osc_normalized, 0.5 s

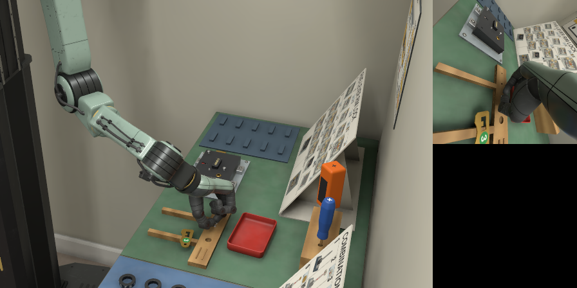R 509 -179 19, 26 -14 -96, 55 83 3, 0, tips 22 44 129, 25 66 131, 8 53 80, -13 50 71. Base. Camera 631 -1249 899, -10 85 -52, 99 14 4

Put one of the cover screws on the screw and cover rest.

[-0.003, 0.001, -0.025, 0.000, 0.000, 0.000, 1.00, -0.001, -0.010, 0.005, -0.003, 0.009, 0.006, 0.000, 0.000, 0.000, 0.000, 0.000, 0.000, 0.000, 0.000, 0.000]
